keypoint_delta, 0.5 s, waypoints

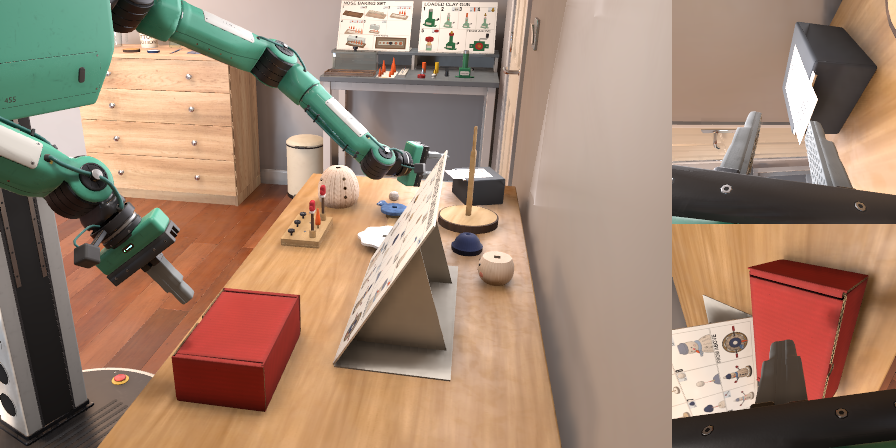R -223 445 819, 60 80 4, -80 60 -5, 0. L 287 503 1647, 86 19 47, -20 98 -3, 40. Base. Camera 615, 0 38 93, 100 0 0

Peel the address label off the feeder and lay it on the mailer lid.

R501500500 L527528516499500501500500502 B500500500
